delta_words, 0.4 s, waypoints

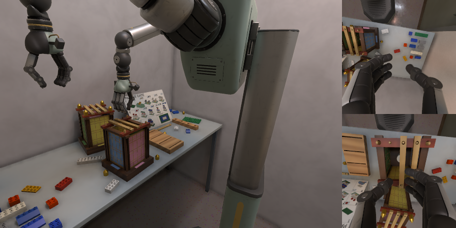R -216 284 830, 1 100 -1, -50 0 -87, 26, tips 0 -23 145, 23 21 146, 0 21 146, -23 21 146. L -379 112 564, 0 100 1, -57 1 -82, 31, tips 0 25 145, 23 -23 147, 0 -23 147, -23 -24 147. Base. Camera 604, 1 34 94, 100 -4 0

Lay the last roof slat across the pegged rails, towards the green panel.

R right 52 down 46 away 140 ccw 21 close 1t500500500i500499500m500500500r500500500 L away 1 tipaway 0 close 1t500501500i500501500m500501500r500500500 B500500500
